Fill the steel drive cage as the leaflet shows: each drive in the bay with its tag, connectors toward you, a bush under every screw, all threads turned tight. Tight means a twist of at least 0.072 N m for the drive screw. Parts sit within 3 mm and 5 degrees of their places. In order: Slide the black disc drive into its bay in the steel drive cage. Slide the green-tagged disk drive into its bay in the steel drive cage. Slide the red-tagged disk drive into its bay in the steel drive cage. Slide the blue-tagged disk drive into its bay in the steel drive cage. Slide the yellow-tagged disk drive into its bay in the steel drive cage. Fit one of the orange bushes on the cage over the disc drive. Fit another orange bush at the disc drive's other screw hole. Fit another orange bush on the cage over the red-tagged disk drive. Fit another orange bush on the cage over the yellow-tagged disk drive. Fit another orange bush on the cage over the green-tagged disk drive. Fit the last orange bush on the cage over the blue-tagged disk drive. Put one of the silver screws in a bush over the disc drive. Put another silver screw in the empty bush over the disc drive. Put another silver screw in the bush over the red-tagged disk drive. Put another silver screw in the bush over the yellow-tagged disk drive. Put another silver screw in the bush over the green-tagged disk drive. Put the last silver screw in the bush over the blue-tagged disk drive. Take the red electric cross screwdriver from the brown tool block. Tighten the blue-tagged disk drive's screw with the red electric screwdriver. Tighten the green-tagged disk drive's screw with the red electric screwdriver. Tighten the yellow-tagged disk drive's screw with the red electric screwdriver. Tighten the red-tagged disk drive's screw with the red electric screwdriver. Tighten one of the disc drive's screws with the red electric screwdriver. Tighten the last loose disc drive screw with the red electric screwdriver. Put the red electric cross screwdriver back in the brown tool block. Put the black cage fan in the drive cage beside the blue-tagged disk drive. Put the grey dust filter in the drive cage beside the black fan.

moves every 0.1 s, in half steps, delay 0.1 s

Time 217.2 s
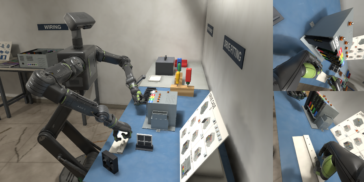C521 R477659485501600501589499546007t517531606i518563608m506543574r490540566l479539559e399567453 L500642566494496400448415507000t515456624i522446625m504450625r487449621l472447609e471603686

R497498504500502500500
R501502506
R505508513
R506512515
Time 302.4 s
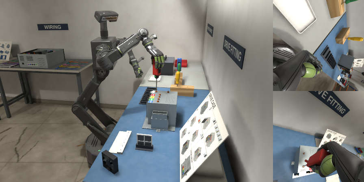C521 R530585576501600502573500432035t516519625i522569625m505570624r488560620l472565609e449573567 L504641720494495400448415507000t515456624i521446626m504449625r487449621l472447609e467583828

hold
hold
hold
hold
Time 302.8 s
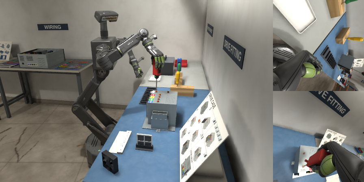C521 R530585576501600502573501432035t516519625i522569625m505570624r488560620l472565609e449573567 L504641720494495400448415507000t515456624i521446626m504449625r487449621l472447609e467583828

hold
hold
hold
hold
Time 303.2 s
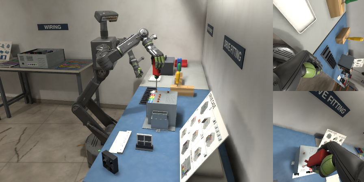C521 R530585576501600502573501432035t514519624i523568625m505570624r488561621l472565609e449573567 L504641720494495400448415507000t515456624i521446626m504449625r487449621l472447609e467583828

hold
Rt509542485i497478492
Rt511543484
hold
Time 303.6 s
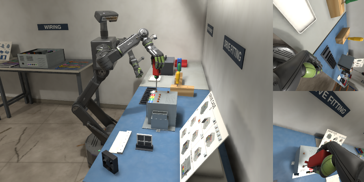C521 R530585577501600502574501433035t505519623i521566625m506572625r488563621l472565609e449573567 L504641720494495400448415507000t515456624i521446626m504449625r487449621l472447609e467583828

Rt519543484i498481493
Rt523544484
hold
Rt524544484
hold
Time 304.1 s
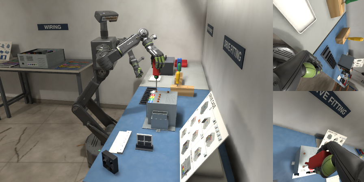C521 R530585577501600502575500433035t504519623i521566624m506572625r488564621l472565609e449573567 L504641720494495400448415507000t515456624i521446626m504449625r487449621l472447609e467583828

R497506497501500501500
R497502497500486500500
R497498500500474500500
R497496500500468500500
